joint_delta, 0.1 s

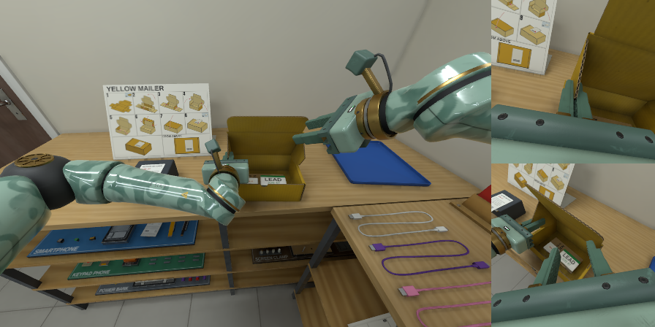R joints 119 59 -83 129 87 -66 43, 543 -134 247, 71 48 -52, 68 -65 33, 44. L joints 101 22 -102 115 41 -114 140, 620 51 127, 98 2 -18, 2 -100 2, 2. Torso joints 214. Base. Head 0 37. Camera 209 0 411, 80 0 -60, 0 -100 0

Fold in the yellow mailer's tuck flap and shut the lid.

R532446506412645477348500 L500500501499504502499498 B500500500
